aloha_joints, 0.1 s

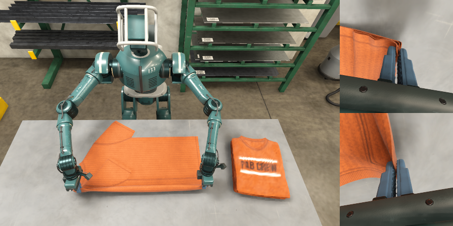R joints 78 32 -77 50 75 -76 -73, 658 -304 862, 23 1 -97, 97 2 23, 4. L joints 79 34 -78 50 76 -76 -74, 652 328 863, 21 0 -98, 98 1 21, 6. Torso joints 355. Base. Camera 1049 108 1974, -62 4 -79, 3 100 3
[1.372, 0.595, -1.369, 0.871, 1.327, -1.327, -1.289, 0.05, 1.363, 0.554, -1.350, 0.868, 1.306, -1.319, -1.281, 0.04, 0.355, 0.000, 0.000, 0.000]

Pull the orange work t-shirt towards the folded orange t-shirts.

[1.347, 0.583, -1.365, 0.849, 1.309, -1.267, -1.296, 0.06, 1.340, 0.537, -1.346, 0.836, 1.287, -1.259, -1.292, 0.00, 0.355, 0.000, 0.000, 0.000]
